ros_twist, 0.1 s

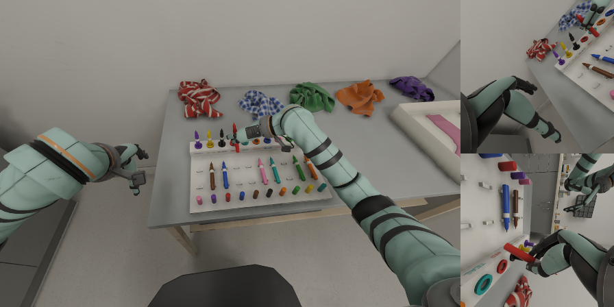R 549 -88 114, 66 27 -71, -30 95 8, 9, tips 12 27 104, 20 48 106, 5 49 105. L 399 170 177, 0 0 -100, -100 0 0, 81, tips 13 10 103, 18 -89 104, 3 -90 105. Base. Camera 152 -11 540, 61 -9 -79, -13 -99 2

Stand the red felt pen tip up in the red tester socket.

right_twist: {linear: {x: 0.080, y: 0.003, z: -0.005}, angular: {x: 0.22, y: -0.95, z: 0.25}}
right_gripper: {position: 0.000}
right_thumb: {thumb_x: 0.000, thumb_y: 0.000, thumb_z: 0.000}
right_index: {index_x: 0.000, index_y: 0.000, index_z: 0.000}
right_middle: {middle_x: 0.000, middle_y: 0.000, middle_z: 0.000}
left_twist: {linear: {x: 0.000, y: 0.000, z: 0.000}, angular: {x: 0.00, y: 0.00, z: 0.00}}
left_gripper: {position: 0.081}
left_thumb: {thumb_x: 0.000, thumb_y: 0.000, thumb_z: 0.000}
left_index: {index_x: 0.000, index_y: 0.000, index_z: 0.000}
left_middle: {middle_x: 0.000, middle_y: 0.000, middle_z: 0.000}
cmd_vel: {linear: {x: 0.000, y: 0.000}, angular: {z: 0.00}}
